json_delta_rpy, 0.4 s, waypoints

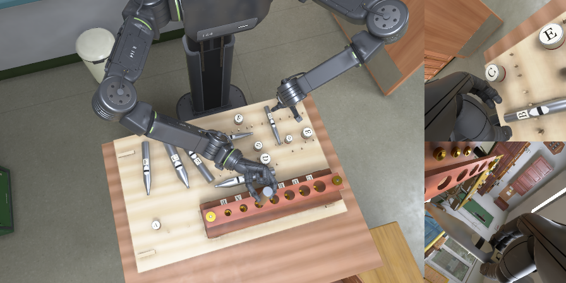R 649 -48 267, 100 0 -1, 0 100 2, 20, tips 13 22 105, 20 54 106, 5 54 105, -8 36 47, -18 35 43. L 340 133 99, -9 -43 -90, 42 -83 36, 34, tips 12 -16 104, 20 -62 106, 5 -63 105, -8 -34 56, -18 -33 50. Base. Camera 753 -219 1133, -32 8 -94, 27 96 -1

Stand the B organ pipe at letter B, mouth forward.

{"right": {"position": {"x": -0.3, "y": -0.7, "z": 0.2}, "rotation": {"roll": -0.1, "pitch": 0.0, "yaw": 0.0}, "grip": 0.06, "thumb": {"thumb_x": 1.2, "thumb_y": 18.9, "thumb_z": -5.0}, "index": {"index_x": -1.6, "index_y": -11.0, "index_z": -3.2}, "middle": {"middle_x": -0.9, "middle_y": -7.5, "middle_z": -2.7}, "ring": {"ring_x": -0.1, "ring_y": -0.2, "ring_z": 0.2}, "little": {"little_x": 0.5, "little_y": -0.8, "little_z": 0.8}}, "left": {"position": {"x": -2.6, "y": -7.7, "z": -29.4}, "rotation": {"roll": 16.2, "pitch": -9.5, "yaw": -24.2}, "thumb": {"thumb_x": -0.1, "thumb_y": 0.0, "thumb_z": -0.4}, "index": {"index_x": 0.0, "index_y": 0.0, "index_z": 0.1}, "middle": {"middle_x": -0.1, "middle_y": -0.2, "middle_z": -0.2}, "ring": {"ring_x": 0.0, "ring_y": 0.0, "ring_z": -0.8}, "little": {"little_x": 0.2, "little_y": 0.0, "little_z": 0.1}}, "base": {"forward": 0.2, "left": 0.0, "turn_left": 0.0}}
